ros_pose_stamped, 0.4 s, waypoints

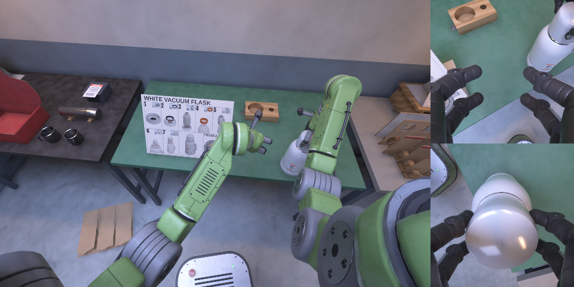R 502 -445 221, 0 -1 -100, 83 -56 1, 60, tips 19 -38 145, 18 37 145, -18 39 145, -18 -40 146. L 486 -206 291, 49 -48 -73, -70 -71 0, 46, tips 18 31 147, 18 -31 147, -18 -31 147, -18 31 147. Base. Camera 97 -6 847, 57 -8 -82, -14 -99 0
right_pose: {position: {x: 0.5021, y: -0.4449, z: 0.2212}, orientation: {x: 0.884, y: 0.467, z: -0.001, w: 0.006}}
right_gripper: {position: 0.0595}
right_thumb: {thumb_x: 0.0187, thumb_y: -0.0383, thumb_z: 0.1454}
right_index: {index_x: 0.0184, index_y: 0.0372, index_z: 0.1453}
right_middle: {middle_x: -0.0184, middle_y: 0.0393, middle_z: 0.1453}
right_ring: {ring_x: -0.0184, ring_y: -0.0397, ring_z: 0.1455}
left_pose: {position: {x: 0.4861, y: -0.2058, z: 0.2914}, orientation: {x: 0.860, y: -0.353, z: 0.340, w: 0.140}}
left_gripper: {position: 0.0460}
left_thumb: {thumb_x: 0.0183, thumb_y: 0.0309, thumb_z: 0.1467}
left_index: {index_x: 0.0184, index_y: -0.0311, index_z: 0.1468}
left_middle: {middle_x: -0.0184, middle_y: -0.0308, middle_z: 0.1467}
left_ring: {ring_x: -0.0184, ring_y: 0.0308, ring_z: 0.1471}
base: {forward: 0.0000, left: 0.0000, turn_left: 0.000}

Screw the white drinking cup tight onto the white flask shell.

right_pose: {position: {x: 0.4996, y: -0.4430, z: 0.2041}, orientation: {x: 0.932, y: 0.362, z: 0.000, w: 0.000}}
right_gripper: {position: 0.0444}
right_thumb: {thumb_x: 0.0176, thumb_y: -0.0072, thumb_z: 0.1370}
right_index: {index_x: 0.0214, index_y: -0.0060, index_z: 0.1303}
right_middle: {middle_x: -0.0164, middle_y: -0.0061, middle_z: 0.1294}
right_ring: {ring_x: -0.0154, ring_y: 0.0049, ring_z: 0.1313}
left_pose: {position: {x: 0.4893, y: -0.2079, z: 0.2896}, orientation: {x: 0.861, y: -0.353, z: 0.339, w: 0.140}}
left_gripper: {position: 0.0454}
left_thumb: {thumb_x: 0.0183, thumb_y: 0.0307, thumb_z: 0.1467}
left_index: {index_x: 0.0184, index_y: -0.0306, index_z: 0.1468}
left_middle: {middle_x: -0.0184, middle_y: -0.0309, middle_z: 0.1469}
left_ring: {ring_x: -0.0184, ring_y: 0.0305, ring_z: 0.1471}
base: {forward: 0.0001, left: 0.0000, turn_left: 0.000}
